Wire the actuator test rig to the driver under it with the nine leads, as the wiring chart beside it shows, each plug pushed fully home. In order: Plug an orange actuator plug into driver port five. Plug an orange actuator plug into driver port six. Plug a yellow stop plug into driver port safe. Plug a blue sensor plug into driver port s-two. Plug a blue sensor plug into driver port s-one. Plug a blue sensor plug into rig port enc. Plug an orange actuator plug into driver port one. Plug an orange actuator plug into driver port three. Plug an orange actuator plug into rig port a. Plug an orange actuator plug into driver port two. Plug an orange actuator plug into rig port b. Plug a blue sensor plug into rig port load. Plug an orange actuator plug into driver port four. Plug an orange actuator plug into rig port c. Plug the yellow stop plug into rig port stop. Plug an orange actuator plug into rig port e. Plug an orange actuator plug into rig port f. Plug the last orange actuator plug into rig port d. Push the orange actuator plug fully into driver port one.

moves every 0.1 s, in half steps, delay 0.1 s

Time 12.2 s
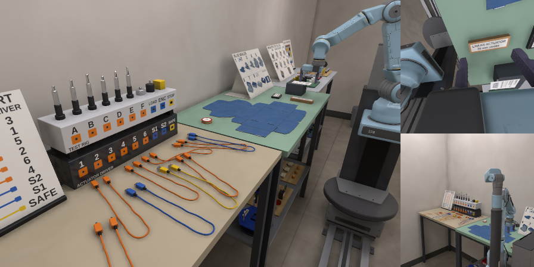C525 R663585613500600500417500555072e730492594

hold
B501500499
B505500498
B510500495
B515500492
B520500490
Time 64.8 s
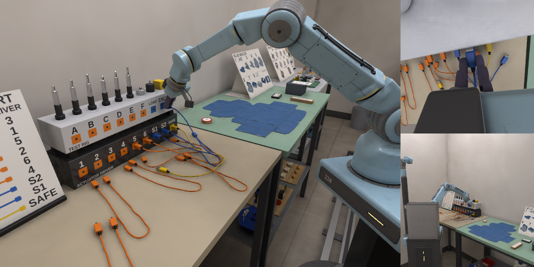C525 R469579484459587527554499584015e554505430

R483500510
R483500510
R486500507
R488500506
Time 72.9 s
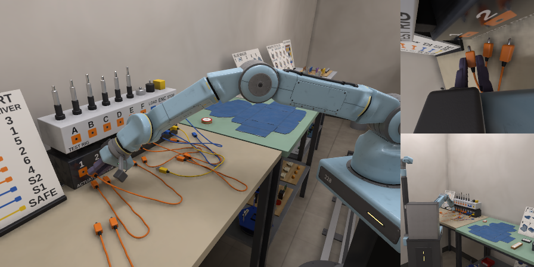C525 R423604407423562485541566563015e537540416

R500500500
hold
hold
R495502503
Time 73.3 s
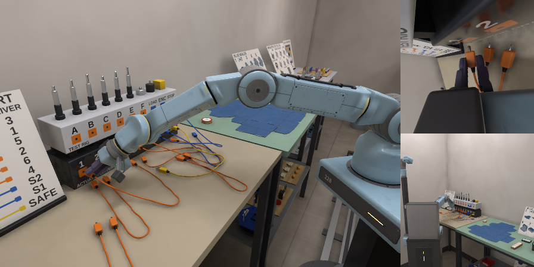C525 R422605407423562485541566563015e537542416

R490502508
R488502507
R488500507
R488500507
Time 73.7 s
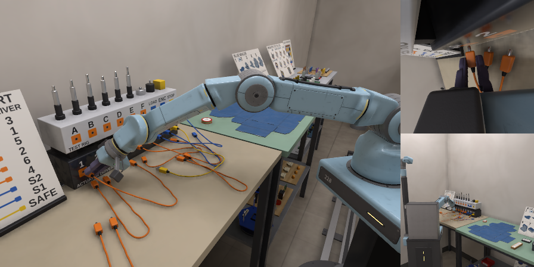C525 R420605409423562485541566563015e536546416

R485498511
R485498511
R485498511
hold
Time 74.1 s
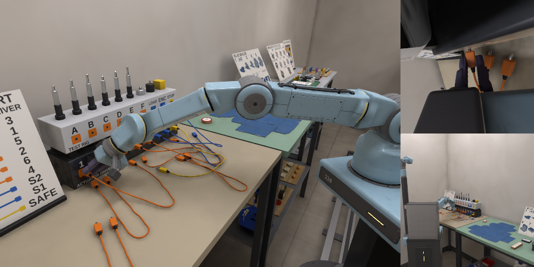C525 R419605409424563484541566562015e535550416

hold
R497498503
R500498500
R502498499
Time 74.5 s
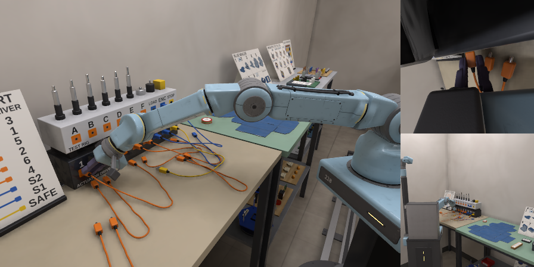C525 R418605410423562484541566563015e535551416

hold
hold
R502498500500500500510
R502498500500500500509
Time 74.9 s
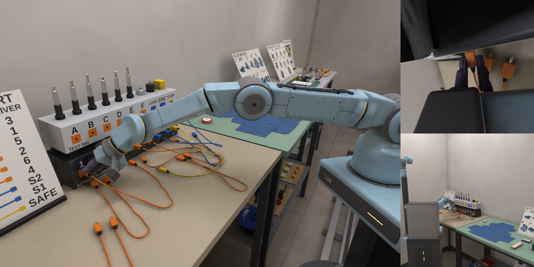C525 R418605410423562485541566563015e535550416

hold
R500500500
R502498500
R512488501
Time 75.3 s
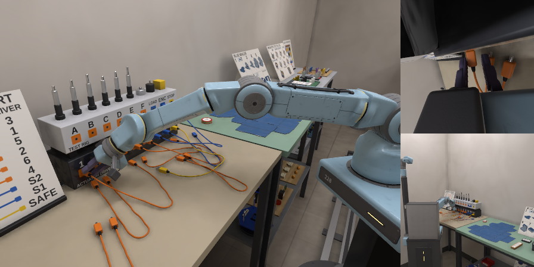C525 R418605410423562485541566563024e535550416

R525476500500500498500
R542472485505494495500
R558478470512486491500
R561490457517478488500
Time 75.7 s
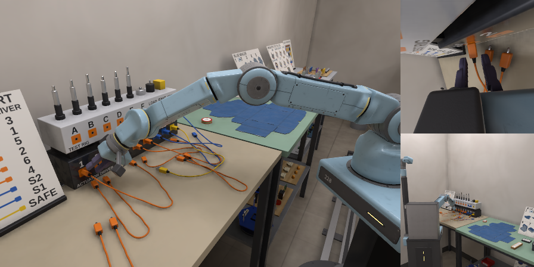C525 R423601409424563484541565564024e538538417

R555500447520476484500
R552508442521474482500
R553506440520474484500
R552504444520474484500e517470442
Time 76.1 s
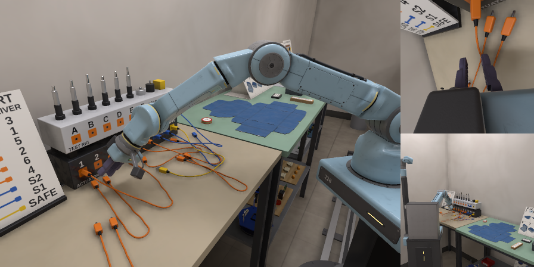C525 R436600398434573482534551579024e542526411

R552504444523474483500e518476439
R553504440523474483500
R554506445520476484500
R554504443520474484500
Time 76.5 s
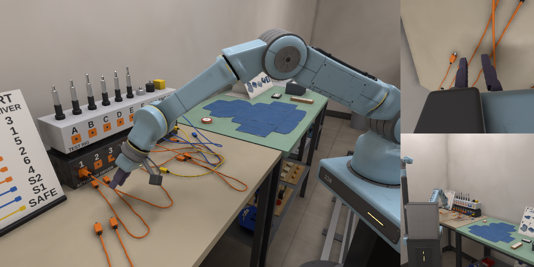C525 R446601387445582482524535590024e546520400

R554504443523474483500
R554504445523474483500
R554504445520474484500
R553502447520476484500
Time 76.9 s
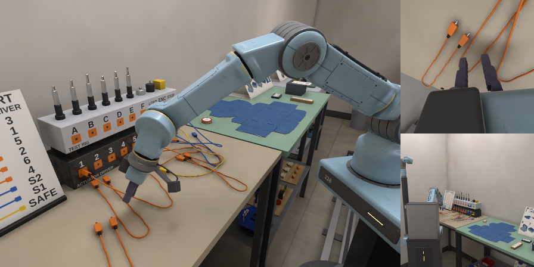C525 R458602375459590487509518598024e551516388

R551504446520476484500
R541504456517480488500
R530502470512486491500
R516500485505492495500
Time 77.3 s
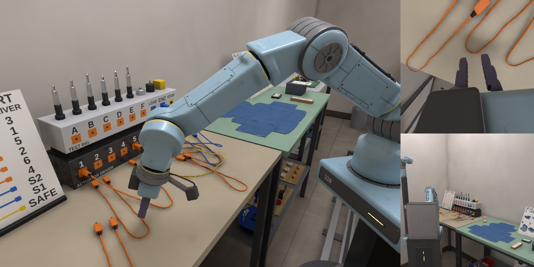C525 R470602364471596494492503600024e555515379

hold
hold
hold
R495518497500502500500
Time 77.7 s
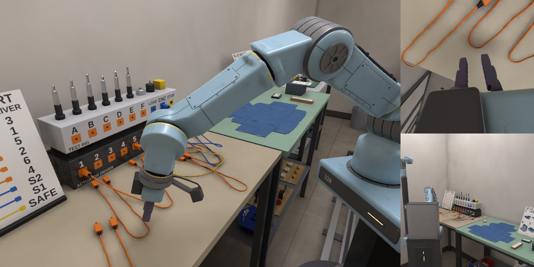C525 R472602361474597497487500599024e556515377

R491536496500504500500
R486550497500506500500
R486550497
R488542497500502500500
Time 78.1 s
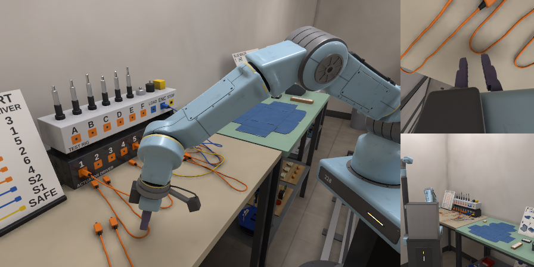C525 R471609360474597498490500599024e554520376

R492532498
R494520501
hold
R500502500
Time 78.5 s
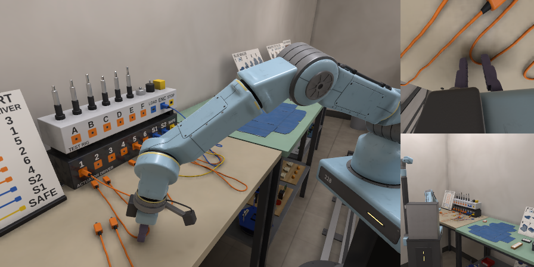C525 R468616360474597498491500600024e551527375

R500502498500500500476
R500502500
hold
hold
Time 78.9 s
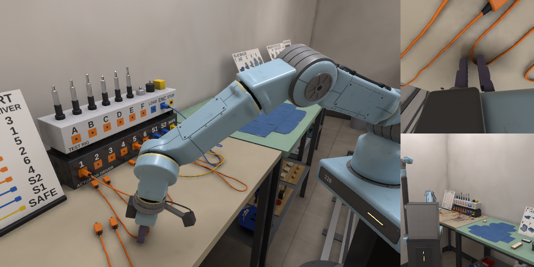C525 R468617360474597498491500600016e551527375

R500498498500502500500
R506494493500508500500
R509490486500516500500
R513488480500522500500
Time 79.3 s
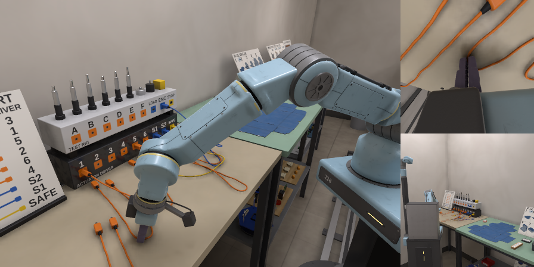C525 R469616359474597498493500600003e551527375

R513490480500524500500
R513492478500524500500
R513496478500526500500
R513498478500526500500
